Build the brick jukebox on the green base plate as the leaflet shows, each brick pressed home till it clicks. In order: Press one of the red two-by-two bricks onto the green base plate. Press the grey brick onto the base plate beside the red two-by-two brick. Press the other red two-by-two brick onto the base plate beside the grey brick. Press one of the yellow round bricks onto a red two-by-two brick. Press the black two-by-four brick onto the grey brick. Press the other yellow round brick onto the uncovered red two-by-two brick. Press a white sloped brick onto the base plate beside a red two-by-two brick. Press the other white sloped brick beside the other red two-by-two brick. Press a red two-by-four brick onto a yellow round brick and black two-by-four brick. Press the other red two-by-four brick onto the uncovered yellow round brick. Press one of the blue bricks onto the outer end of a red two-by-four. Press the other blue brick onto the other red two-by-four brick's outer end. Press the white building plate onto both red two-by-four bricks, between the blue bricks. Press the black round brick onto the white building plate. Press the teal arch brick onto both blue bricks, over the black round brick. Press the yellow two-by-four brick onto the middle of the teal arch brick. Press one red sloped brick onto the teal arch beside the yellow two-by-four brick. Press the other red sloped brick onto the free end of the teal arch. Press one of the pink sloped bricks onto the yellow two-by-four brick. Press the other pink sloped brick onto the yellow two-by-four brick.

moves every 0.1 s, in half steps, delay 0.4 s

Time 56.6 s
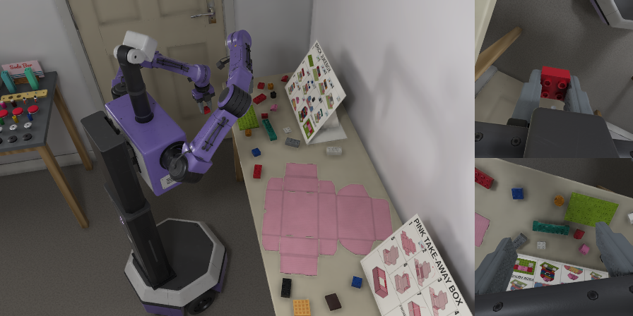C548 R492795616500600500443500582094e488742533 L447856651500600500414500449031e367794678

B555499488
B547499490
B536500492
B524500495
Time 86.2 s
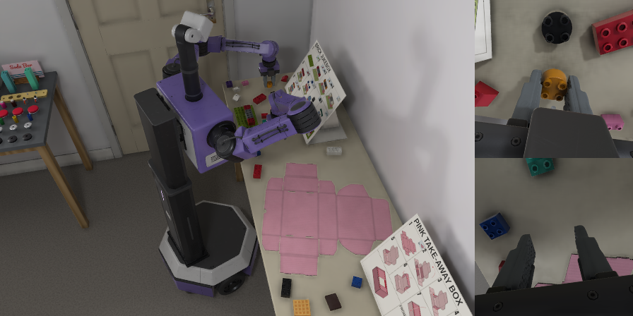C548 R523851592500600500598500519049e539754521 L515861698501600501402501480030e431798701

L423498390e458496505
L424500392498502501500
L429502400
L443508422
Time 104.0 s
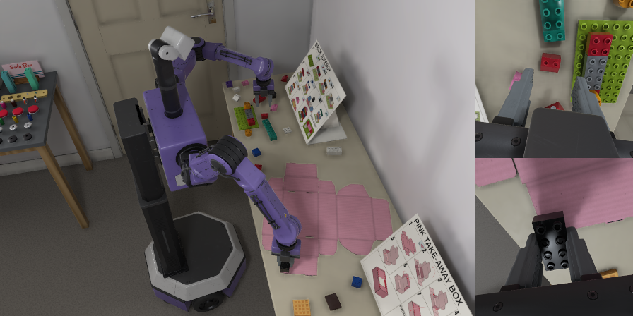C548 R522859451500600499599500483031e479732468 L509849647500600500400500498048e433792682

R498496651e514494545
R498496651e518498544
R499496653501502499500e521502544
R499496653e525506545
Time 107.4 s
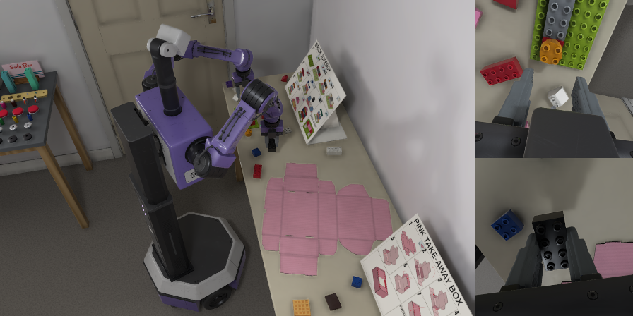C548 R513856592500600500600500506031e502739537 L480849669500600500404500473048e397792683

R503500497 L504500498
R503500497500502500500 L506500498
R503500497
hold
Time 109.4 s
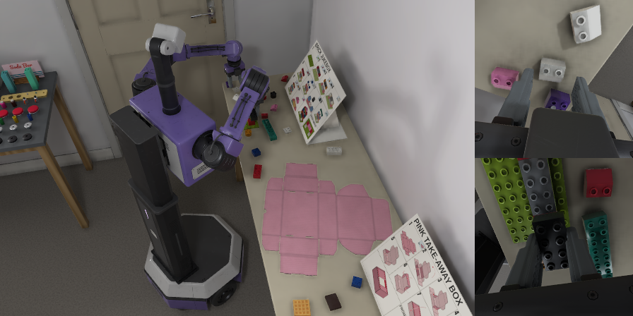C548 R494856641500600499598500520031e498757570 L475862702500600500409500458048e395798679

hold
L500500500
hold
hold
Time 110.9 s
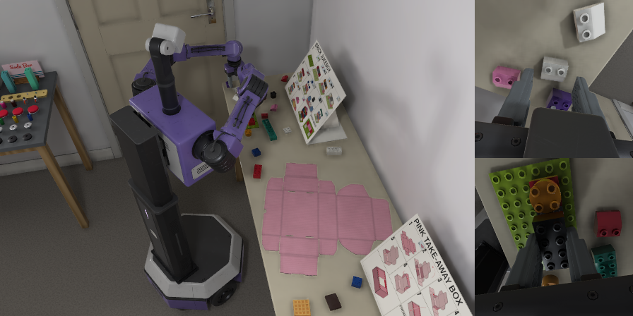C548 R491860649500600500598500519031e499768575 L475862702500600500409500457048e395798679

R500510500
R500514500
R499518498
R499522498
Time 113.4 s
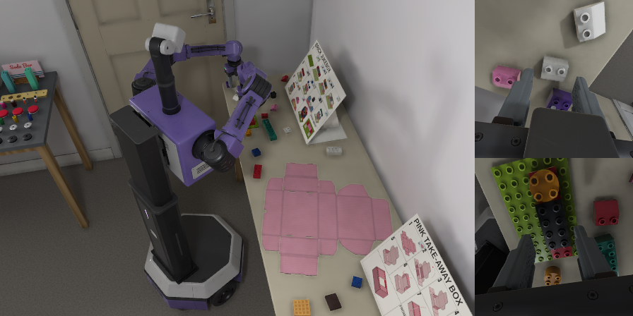C548 R491853644500600500599500512048e502761570 L475863703500600500409500457048e395798679

R496534428498526501500
R498520460
R499508481
hold
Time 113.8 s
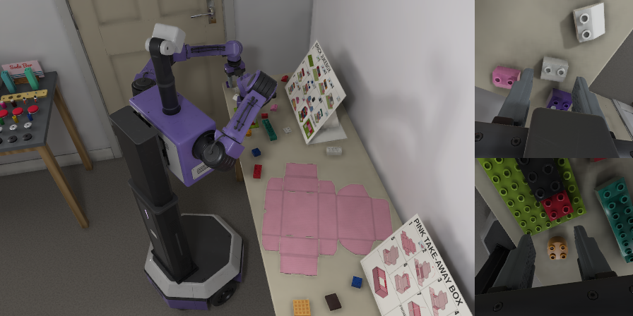C548 R490860626500600500599500490048e506753561 L475862702500600500409500457048e395799679

hold
hold
hold
hold
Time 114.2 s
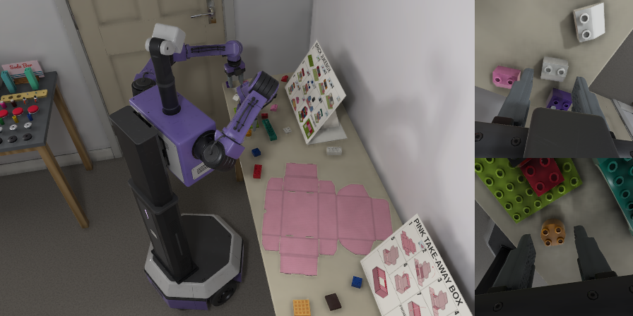C548 R490862620500600500599500483048e507752560 L475862702500600500409500457048e395799679

R498506501
R497514499
R497522499
R499526498
R500528500
R500530500
R500524500
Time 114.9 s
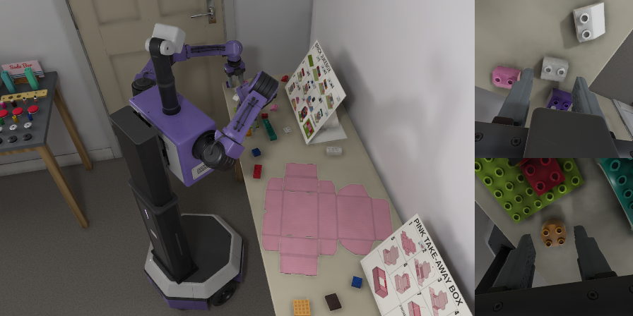C548 R490864620500600500599500483048e507753561 L475862702500600500409500457048e395799679

R500514500500500500460
R499506498500500500460
R499502498500500500460
R499502498500500500490
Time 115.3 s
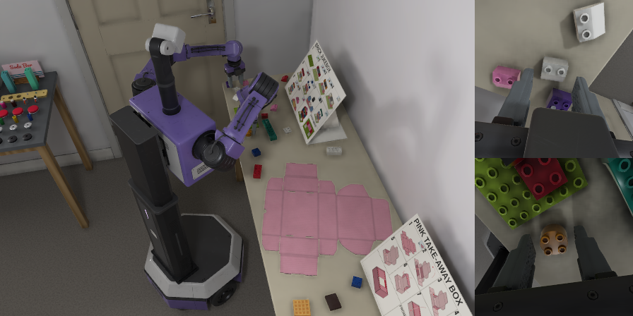C548 R490869620500600500599500483048e507755563 L475862702500600500409500457048e395799679

R500500500500500500490
R499488503500500500490
R499472507500496500500
R503450529500484500500
R511436552500470500500e495492498
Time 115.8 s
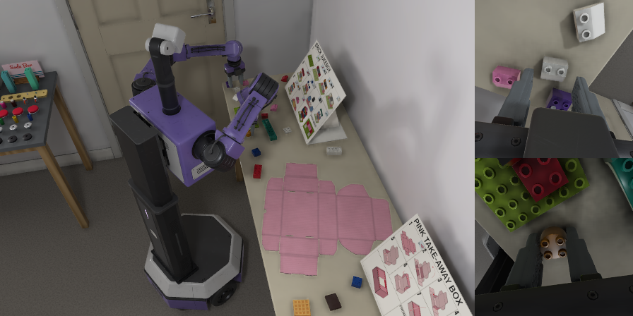C548 R490869620500600500599500483031e507756563 L475862702500600500409500457048e395799679

R516432576500458500500
R518440586500450500500
R516464574500456500500
R511486552500468500500
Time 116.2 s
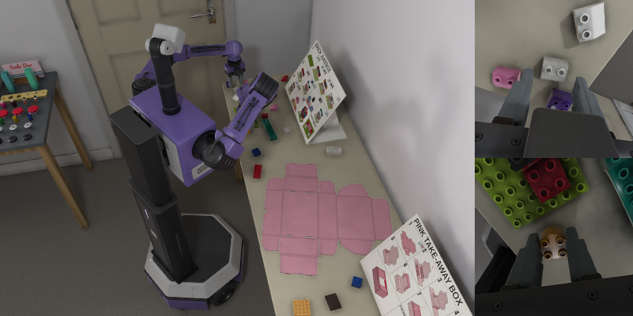C548 R490863624500600500600500491031e507754562 L475862702500600500409500457048e395799679

R505498528
hold
hold
hold
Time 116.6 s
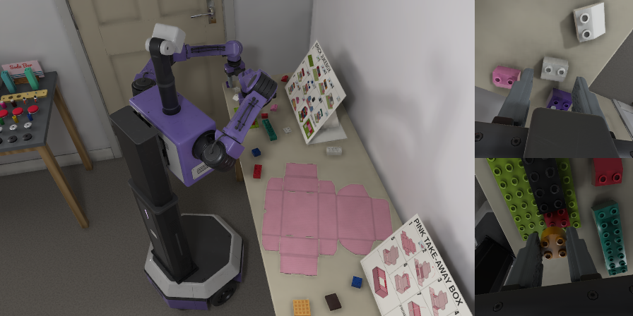C548 R493856636500600499599500515031e505758565 L475863703500600500409500457048e395799679

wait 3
R504506498500498500500
R504514498
R504522498
R502526499
R500526500
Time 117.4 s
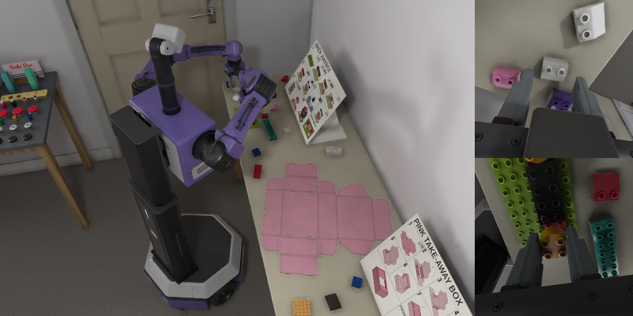C548 R493856638500600499598500518031e505759566 L475862702500600500409500457048e395799679

R501522502
R501516502
R500510500
R500508500
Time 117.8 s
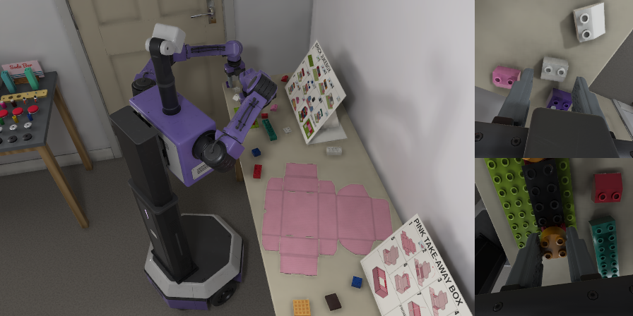C548 R494859638500600499598500519031e506761567 L475862702500600500409500457048e395799679

R500508500
R500510500
R500516500
R500520500
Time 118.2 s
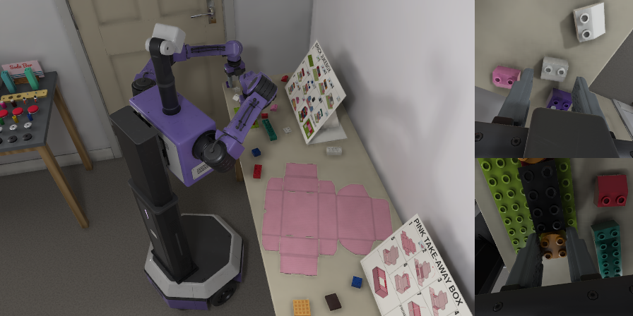C548 R494862638500600499598500519031e506762568 L475862702500600500409500457048e395799679

R500522500
R500522500
R500524500
hold
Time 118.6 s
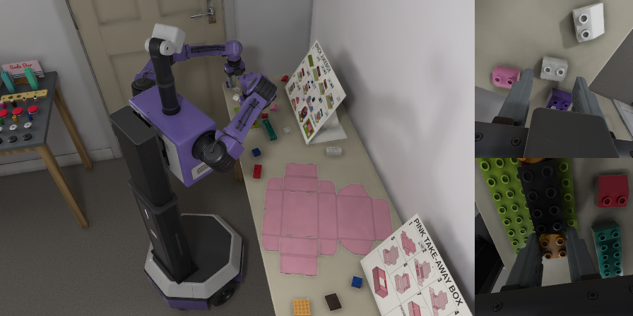C548 R494863638500600500598500519031e506763568 L475862702500600500409500457048e395799679

hold
R500512500 L503514503
R499502498 L503526503
R499500498 L503536501
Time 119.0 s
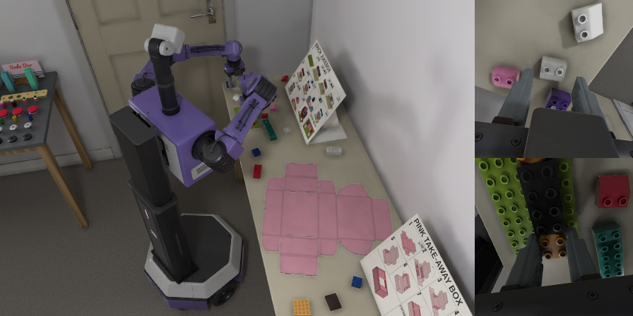C548 R494863638500600500598500519031e506764569 L474862702500600501409500457048e395799679

L503536501
L500526500
R500500500501500502518 L500516500500500500460
R500500500 L500508500500500500460
L500504500500500500460
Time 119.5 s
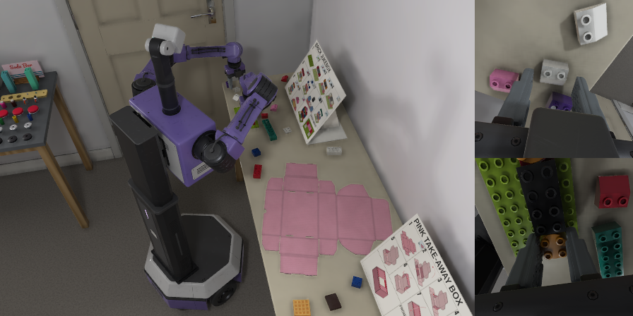C548 R494863638500600500598500519031e506763568 L475866702500600500409500457048e395800679

R500500500500500500500 L500502500500500500490
R500498500 L499500498500500500490
R500484500 L499486498500500500490
R502462499e494474490 L498468496500498500500
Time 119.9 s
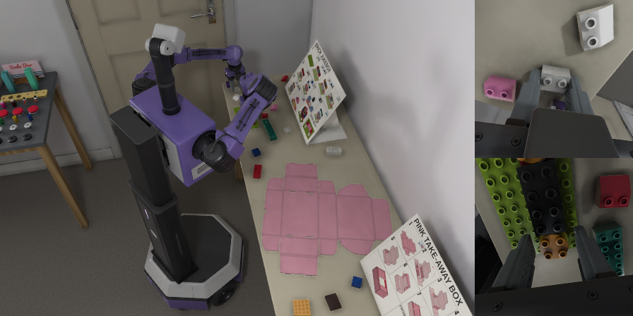C548 R494863638500600500598500519049e506763568 L475869702500600500409500458031e396801679

R504426490e496450474 L502438480500488500500
R511400474500502500500 L507418454500474500500
R525400440500504500500 L513422417500454500500e493466503
R538422408500506500491 L518444388500438500500
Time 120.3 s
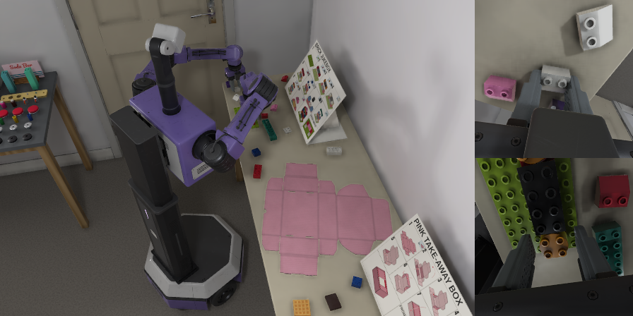C548 R494861638500600500598500519049e506762567 L475867702500600500410500457031e395800679

R550456382500508500500 L521470368500426500500
R556486370498510501500 L522486361498420501500
R558504363498510501500e536464388 L522494356498418501500e529476497
R560510362498510501500 L522498356498418501500e536478494
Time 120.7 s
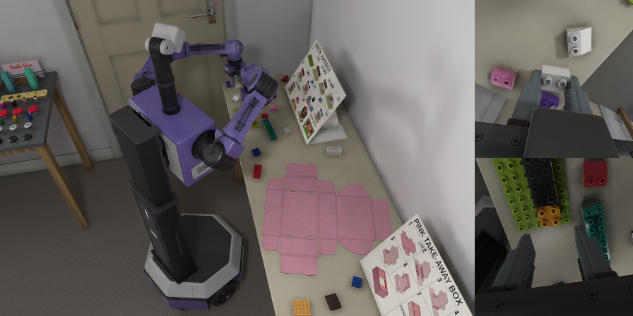C548 R497846630500600500599500517040e508750557 L477855691500600501421501439031e394794680

R559512361498510501500 L522498356500418500500e546474490
R559512361498510501500e522482382 L521498357500418500500e555472486
R559514361498510501500 L521500359500418500500e564470482
R559514361497510499500 L521502368498422501500e566470477
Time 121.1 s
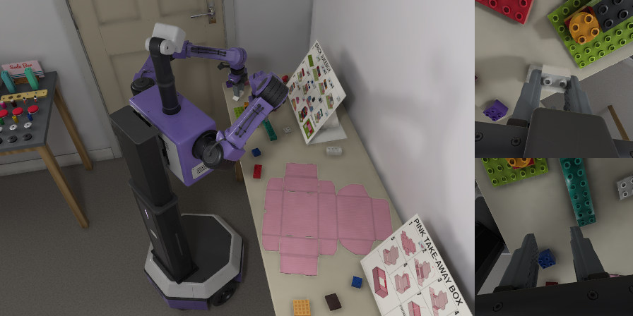C548 R506844609500600500599500512040e515743539 L480853669500600501456501410031e398790679

R559514361497510499500 L515510396497438499500e556480479
R559514361497510499500 L509514429497458499500e539490484
R559512361498510501500 L504512462499478498500e522496491
R556514364498510501500 L502508484500490500500e511500495
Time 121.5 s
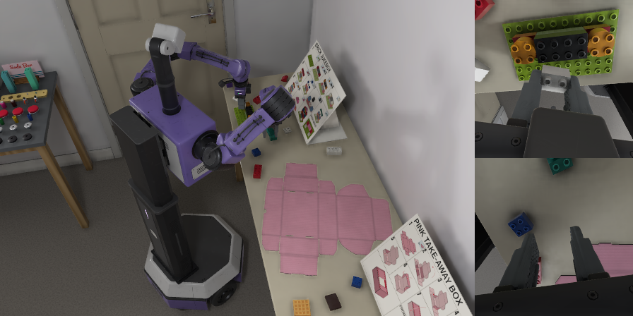C548 R516846586500600500600500506040e518740519 L484853645500600501500501400031e408785676

R547512383498508501500 Le506502498
R538512404497506499500e472502432
R530510420498504501500e456462488 L500500500
R527510424498504501500e427414565
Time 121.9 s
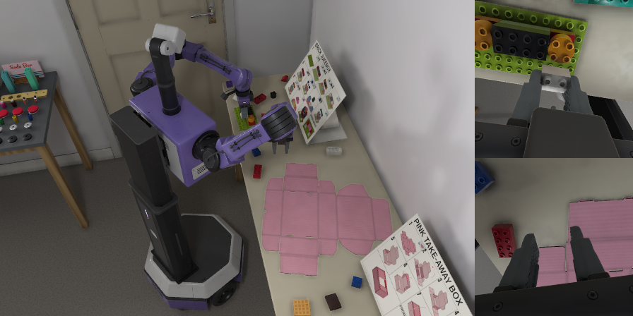C548 R526848564500600500600500500040e516742498 L485855636500600500518500402031e412783674

R540508408497508499500e413402603
R555506388498510496500e423424597
R564506374500512496500e450460558
R567508364500512496500e478484520
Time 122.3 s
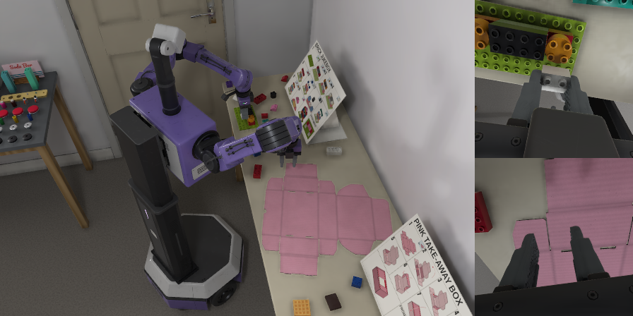C548 R531850549498600500600502498040e509738492 L486855636500600500519500402031e413783674

R563510361499510498500e498500494
R561512360497510499500e510510478
R558512363498510501500e519518468
R556512364498510501500e522522460
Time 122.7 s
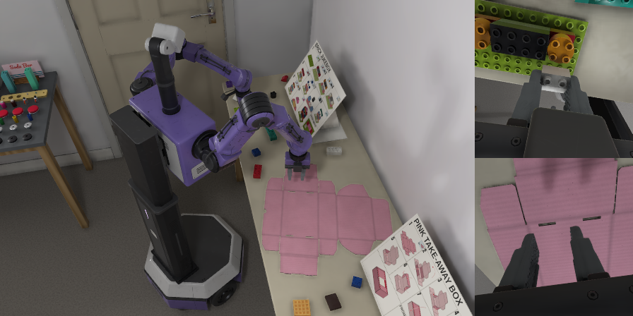C548 R541851530500600500600501492040e499728504 L485855636500600500519500402031e413784674

R557512361498510501500e525528457
R557514361498510501500e528532454
R557514361500510500500e529538451
R558514363500510500500e530542448
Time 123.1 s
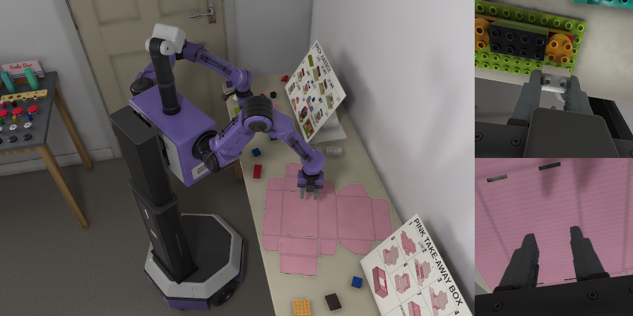C548 R551853508500600500599500486040e502730499 L485855636500600500519500402031e413784674

R558514363498510501500e532548446
R556514364498510501500e534552451
R555516362498510501500e536558452
R558516363500510500500e534566451
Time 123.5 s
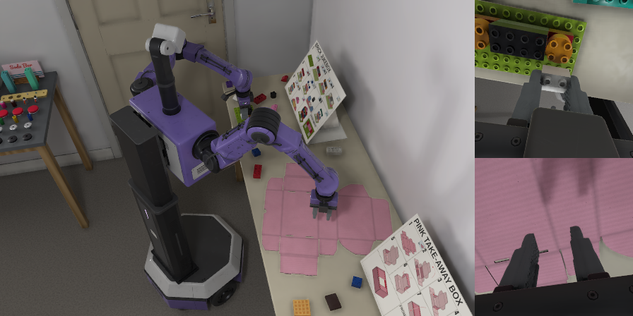C548 R561855485500600500598500481040e506736490 L485855636500600500519500402031e413784674

R558514363500510500500e532574448
R558514363500510500500e532584448
R557516366498510501500
R554520374498510501500
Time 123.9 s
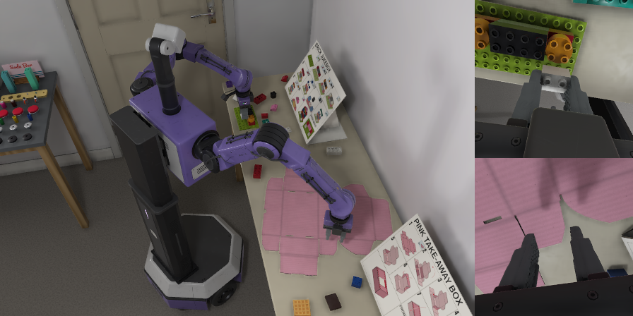C548 R570857462500600500597500475040e511745482 L485855636500600500519500402031e413784674

R541524401
R527526430500506500500
R514520462
hold
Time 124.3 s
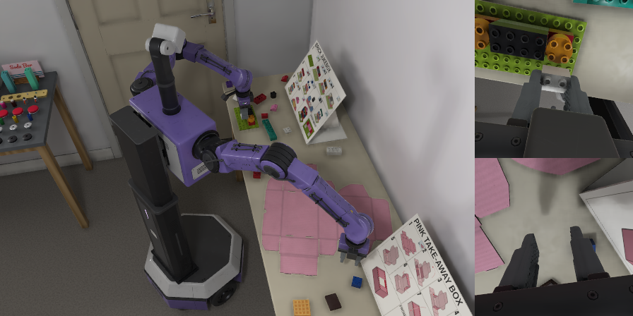C548 R580859440500600500595500470040e517760474 L485855636500600500519500402031e413784674

hold
hold
hold
hold
